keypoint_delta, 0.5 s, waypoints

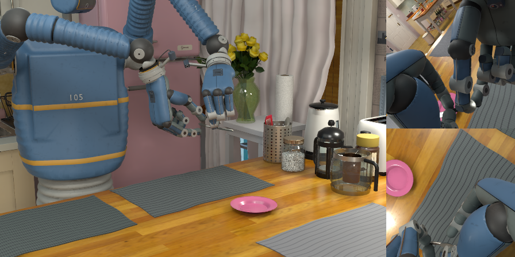R 11 395 1868, 77 47 42, -34 87 -35, 10, tips 26 49 198, 29 100 200, 11 70 120, -18 65 106. L 73 409 1857, 9 99 -10, 7 9 99, 0, tips 29 -60 176, 33 -86 178, 11 -71 108, -18 -66 97. Camera 627, 0 22 98, 100 1 0

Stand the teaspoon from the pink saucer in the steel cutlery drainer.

R508504504501499501498506498t500500500i501500500m500500499r500500500 L499500500t500497499i500502499m500500500r500500500
